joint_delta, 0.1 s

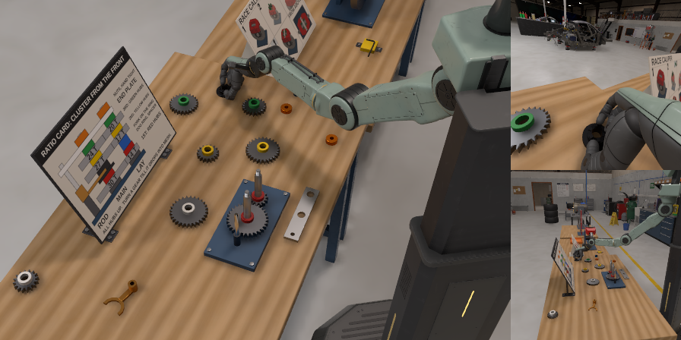R joints -29 41 45 6 -42 30, 749 429 8, -3 44 -90, 100 7 0, 21, tips 22 27 129, 23 81 130, 8 53 89, -13 48 80. Torso joints 655. Base. Camera -890 592 1464, 66 -11 -75, -16 -99 0

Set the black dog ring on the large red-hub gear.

R500500500500500500483t501509497i502493496m500500496r500500496 B500500500
